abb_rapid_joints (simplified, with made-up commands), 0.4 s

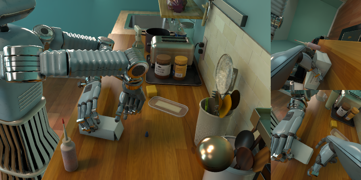R joints 113 44 -102 66 133 -78 -48, 556 -72 83, -17 -56 -81, -1 82 -57, 61, tips 16 31 126, 17 147 128, 7 69 82, -9 63 72, -20 60 62. L joints 60 55 -58 129 50 -36 -6, 449 -81 34, 50 -15 -85, -2 98 -18, 76, tips 16 -40 128, 25 -132 127, 6 -134 127, -11 -136 122, -27 -130 106. Torso joints 343. Camera 762 -684 612, -21 82 -54, 96 27 3
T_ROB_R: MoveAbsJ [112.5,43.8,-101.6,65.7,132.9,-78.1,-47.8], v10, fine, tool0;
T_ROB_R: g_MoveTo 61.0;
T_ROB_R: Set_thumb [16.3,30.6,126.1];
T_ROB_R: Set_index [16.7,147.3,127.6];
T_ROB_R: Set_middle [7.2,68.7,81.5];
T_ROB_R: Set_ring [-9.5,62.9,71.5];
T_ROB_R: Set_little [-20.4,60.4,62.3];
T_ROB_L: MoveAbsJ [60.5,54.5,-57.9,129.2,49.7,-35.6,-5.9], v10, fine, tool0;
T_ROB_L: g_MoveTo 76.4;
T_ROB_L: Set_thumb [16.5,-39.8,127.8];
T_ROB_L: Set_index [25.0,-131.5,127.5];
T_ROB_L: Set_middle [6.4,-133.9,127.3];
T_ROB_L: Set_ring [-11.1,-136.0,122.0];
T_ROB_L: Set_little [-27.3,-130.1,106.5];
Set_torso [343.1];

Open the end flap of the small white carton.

T_ROB_R: MoveAbsJ [111.5,44.1,-101.8,68.0,131.7,-76.4,-47.1], v40, fine, tool0;
T_ROB_R: g_MoveTo 61.9;
T_ROB_R: Set_thumb [16.3,29.5,126.6];
T_ROB_R: Set_index [16.7,147.5,127.6];
T_ROB_R: Set_middle [7.2,69.0,81.0];
T_ROB_R: Set_ring [-9.6,62.9,71.2];
T_ROB_R: Set_little [-19.6,60.5,62.7];
T_ROB_L: MoveAbsJ [60.5,54.5,-57.9,129.2,49.7,-35.7,-5.9], v10, fine, tool0;
T_ROB_L: g_MoveTo 61.4;
T_ROB_L: Set_thumb [16.4,-42.7,128.2];
T_ROB_L: Set_index [24.8,-128.0,127.9];
T_ROB_L: Set_middle [6.3,-132.5,127.5];
T_ROB_L: Set_ring [-11.1,-135.8,122.1];
T_ROB_L: Set_little [-27.3,-129.9,106.5];
